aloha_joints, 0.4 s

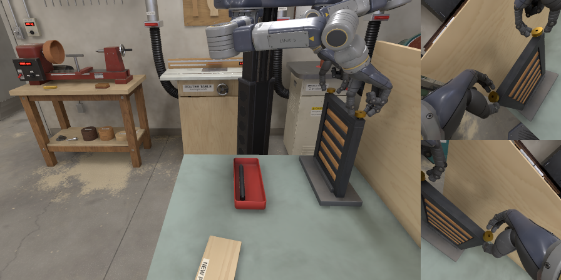R joints 41 87 -83 71 110 -68 -44, 573 -150 317, -1 0 -100, 36 93 0, 32, tips 15 23 124, 24 70 125, 6 70 126, -10 41 65, -21 39 59. L joints -8 107 -102 99 81 -104 139, 382 -39 315, 0 0 -100, -82 -57 0, 33, tips 15 -23 124, 24 -70 125, 6 -70 125, -10 -40 65, -21 -39 59. Torso joints 690. Base. Camera 973 -791 578, -80 37 -47, 44 90 -3
[-0.147, 1.862, -1.780, 1.737, 1.407, -1.818, 2.423, 0.34, 0.015, -0.023, 0.124, 0.024, -0.070, 0.125, 0.006, -0.070, 0.125, -0.010, -0.040, 0.065, -0.021, -0.039, 0.059, 0.718, 1.523, -1.445, 1.232, 1.914, -1.188, -0.762, 0.33, 0.015, 0.023, 0.124, 0.024, 0.070, 0.125, 0.006, 0.070, 0.126, -0.010, 0.041, 0.065, -0.021, 0.039, 0.059, 0.690, 0.000, 0.000, 0.000]

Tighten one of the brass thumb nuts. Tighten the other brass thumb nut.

[-0.300, 1.911, -1.945, 1.434, 1.783, -1.888, 2.835, 0.34, 0.015, -0.023, 0.124, 0.024, -0.071, 0.126, 0.007, -0.071, 0.125, -0.010, -0.040, 0.066, -0.021, -0.039, 0.059, 0.487, 1.520, -1.388, 0.831, 2.050, -1.609, -1.462, 0.33, 0.014, 0.023, 0.124, 0.024, 0.070, 0.125, 0.006, 0.070, 0.126, -0.010, 0.040, 0.066, -0.021, 0.039, 0.059, 0.692, 0.000, 0.000, 0.000]
